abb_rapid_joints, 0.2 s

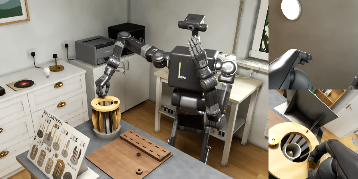R joints 55 115 -63 128 68 -50 52, 308 -495 1079, 0 0 -100, 92 -39 0, 15, tips 11 31 124, 24 59 124, 6 63 126, -10 42 56, -22 42 51. L joints 28 -2 -18 136 -61 25 -168, 220 38 1453, -58 -62 53, -64 -4 -76, 96, tips 15 12 123, 21 -106 124, 4 -106 125, -13 -107 122, -28 -104 102. Torso joints 382. Base. Camera 1669 294 1885, -83 -35 -44, -39 92 0
T_ROB_R: MoveAbsJ [54.8,114.8,-63.2,128.1,68.3,-50.1,52.2], vmax, fine, tool0;
T_ROB_R: g_MoveTo 14.6;
T_ROB_R: Set_thumb [10.8,31.0,123.5];
T_ROB_R: Set_index [24.4,58.6,124.3];
T_ROB_R: Set_middle [6.5,62.7,125.5];
T_ROB_R: Set_ring [-9.8,42.5,55.8];
T_ROB_R: Set_little [-22.0,41.9,51.0];
T_ROB_L: MoveAbsJ [28.3,-2.2,-17.6,135.8,-60.6,25.2,-167.5], vmax, fine, tool0;
T_ROB_L: g_MoveTo 96.0;
T_ROB_L: Set_thumb [15.1,12.0,123.1];
T_ROB_L: Set_index [21.1,-105.7,124.2];
T_ROB_L: Set_middle [4.0,-106.2,125.3];
T_ROB_L: Set_ring [-12.5,-106.9,121.5];
T_ROB_L: Set_little [-28.1,-104.4,102.2];
Set_torso [381.7];
Set_base [0.0,0.0,0.0];

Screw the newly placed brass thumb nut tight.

T_ROB_R: MoveAbsJ [54.6,112.2,-61.2,130.0,62.3,-60.0,67.5], vmax, fine, tool0;
T_ROB_R: g_MoveTo 0.6;
T_ROB_R: Set_thumb [23.2,52.2,116.5];
T_ROB_R: Set_index [21.4,52.1,121.8];
T_ROB_R: Set_middle [5.5,47.9,119.0];
T_ROB_R: Set_ring [-9.9,42.4,55.8];
T_ROB_R: Set_little [-21.7,41.8,51.3];
T_ROB_L: MoveAbsJ [28.3,-2.1,-17.7,135.8,-60.7,25.1,-167.5], vmax, fine, tool0;
Set_base [0.0,-0.1,0.0];
